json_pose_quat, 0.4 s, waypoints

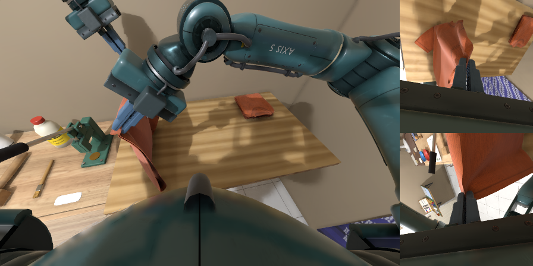R 287 148 1095, -15 73 -67, 14 -65 -74, 3. L 554 225 1129, 8 -37 -92, 19 -90 38, 4. Base. Head 0 49. Camera 107 0 1275, 66 0 -75, 0 -100 0
{"right": {"position": [0.287, 0.148, 1.095], "rotation": [0.405, -0.908, -0.093, 0.043], "gripper": 0.003}, "left": {"position": [0.554, 0.225, 1.129], "rotation": [0.194, 0.975, 0.104, 0.022], "gripper": 0.004}, "base": [0.000, 0.000, 0.000], "head": [-0.001, 0.850]}

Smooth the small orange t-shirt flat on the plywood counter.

{"right": {"position": [0.288, 0.129, 1.079], "rotation": [0.387, -0.916, -0.093, 0.041], "gripper": 0.000}, "left": {"position": [0.554, 0.209, 1.117], "gripper": 0.006}}
